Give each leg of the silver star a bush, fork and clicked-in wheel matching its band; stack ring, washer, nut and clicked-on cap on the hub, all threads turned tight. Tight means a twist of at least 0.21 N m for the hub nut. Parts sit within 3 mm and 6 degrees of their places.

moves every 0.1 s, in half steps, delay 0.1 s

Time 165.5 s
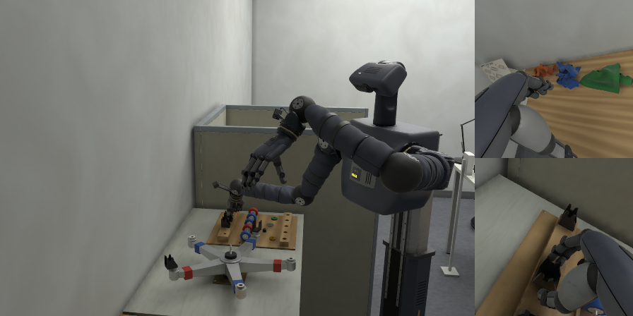C515 R489716778478597503515500599043t515518624i523576625m506576625r490540566l479539560e569666715 L518600551500600500590500544096t515512623i521394624m504394625r487393622l472396602e593579507

Rt500504500i500496500m500496500
Rt500505500i500495500m500495500
Rt500505500i500495500m500495500
Rt500504500i500495500m500495500
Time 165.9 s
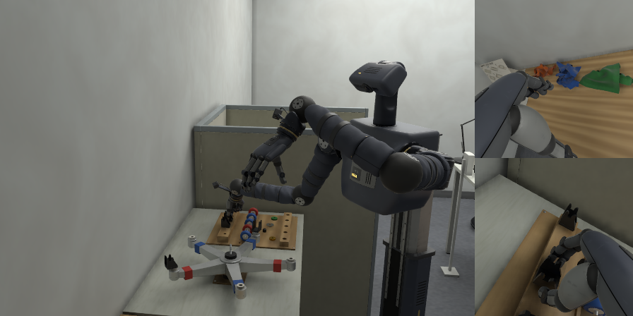C515 R489716778477597503515500599035t515521624i523572625m506572625r490540566l479539560e569666715 L518600551500600500590500544096t515512623i521394624m504394625r487393622l472396602e593579507

Rt500504500i500495500m500495500
Rt500504500i500495500m500495500
Rt500499500i500498500m500497500
Rt501513497i500495499m500494498r500500499l500500499
Rt502526492i499489497m500489495r500500497l500500497
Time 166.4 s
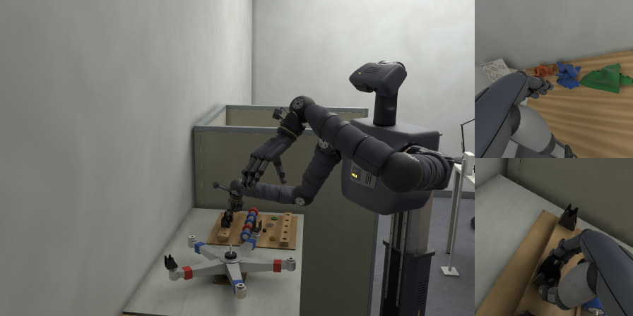C515 R489716778477597503515500599029t515523625i524567626m506567626r490540566l479539560e569666715 L518600551500600500590500544096t515512623i521394624m504394625r487393622l472396602e593579507

Rt503536486i498484494m500484492
Rt503534487r500500497l501500497
Rt503534487i498482494m499483493r500500497l501501498
Rt504534486r500500497l501501498
